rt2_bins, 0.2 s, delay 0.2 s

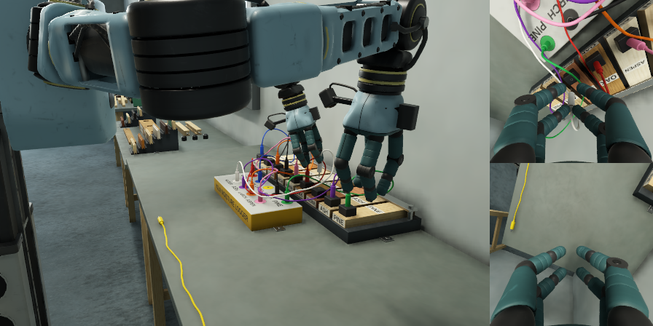R 445 -362 229, -4 8 -100, 91 42 0, 14, tips 19 -15 131, 19 15 131, -19 15 131, -19 -15 131. L 591 52 149, 24 -21 -95, 64 77 0, 14, tips 19 15 131, 19 -15 131, -19 -9 130, -19 9 130. Base. Camera 95 -830 419, 32 91 -27, 94 -34 -2

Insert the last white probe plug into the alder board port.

0 128 128 128 128 128 128 223 128 128 128 128 128 128 128 128 128 128 128 128 128 129 126 128 128 128 224 128 128 128 128 128 128 128 128 128 128 128 128 128 128 128
